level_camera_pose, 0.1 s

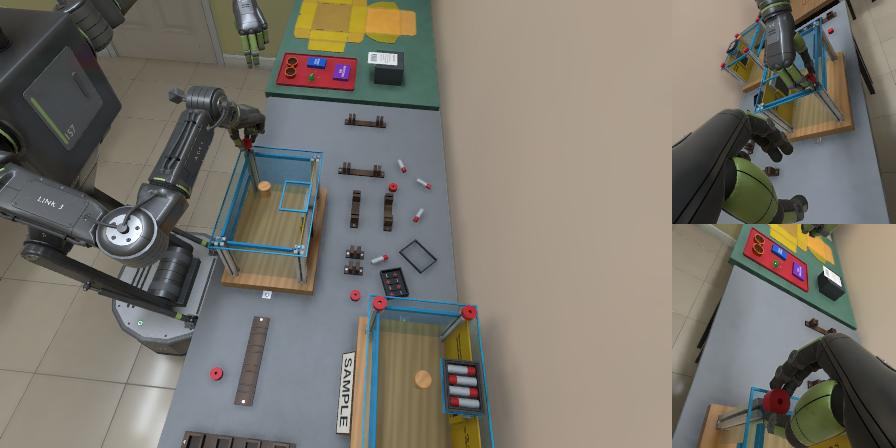R -214 664 693, 0 100 0, 40 0 92, 20, tips 15 26 125, 24 60 125, 7 60 126, -10 43 56, -22 42 51. L -220 579 930, 3 100 -8, -33 9 94, 44, tips 16 -18 124, 24 -76 125, 7 -76 125, -10 -40 66, -21 -39 60. Base. Camera 892, 2 83 55, 100 -3 0
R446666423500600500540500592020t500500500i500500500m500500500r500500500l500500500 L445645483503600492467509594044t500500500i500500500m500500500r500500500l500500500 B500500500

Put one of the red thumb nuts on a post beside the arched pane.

R446666423500600500540500592004t500517496i499493498m499489495l501499501 Lm500499500
